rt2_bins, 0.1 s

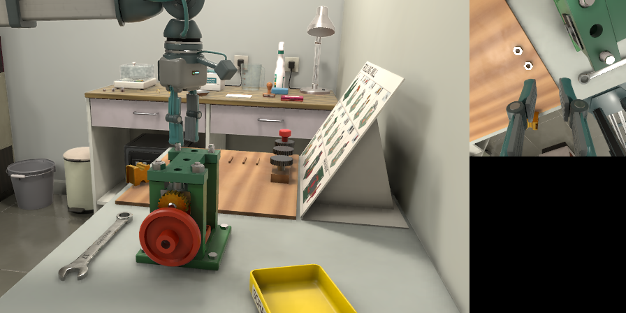R 742 168 153, 0 0 -100, -45 -89 0, 27. Base. Camera 931 -569 336, -13 95 -28, 99 14 3

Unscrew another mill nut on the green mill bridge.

0 129 113 132 128 128 92 182 128 128 128
